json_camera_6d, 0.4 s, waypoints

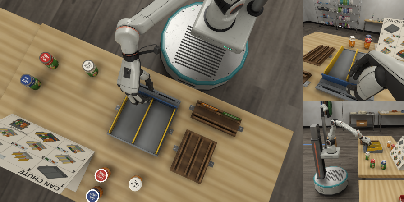R -15 -35 1149, 43 34 84, -43 89 -14, 26, tips 21 42 177, 34 90 178, 9 90 178, -14 58 87, -31 56 79. Base. Camera 1220, 1 -16 -99
{"arm": {"position": [-0.015, -0.035, 1.149], "rotation": [0.796, 0.297, -0.528, -0.426, 0.894, -0.139], "gripper": 0.026, "thumb": [0.021, 0.042, 0.177], "index": [0.034, 0.090, 0.178], "middle": [0.009, 0.090, 0.178], "ring": [-0.014, 0.058, 0.087], "little": [-0.031, 0.056, 0.079]}, "base": [0.000, 0.000, 0.000]}

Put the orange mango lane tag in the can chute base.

{"arm": {"position": [0.039, -0.040, 1.131], "rotation": [0.796, 0.296, -0.528, -0.424, 0.895, -0.138], "gripper": 0.028, "thumb": [0.022, 0.041, 0.177], "index": [0.034, 0.091, 0.178], "middle": [0.009, 0.091, 0.178], "ring": [-0.014, 0.058, 0.091], "little": [-0.030, 0.056, 0.082]}, "base": [0.000, 0.000, 0.000]}
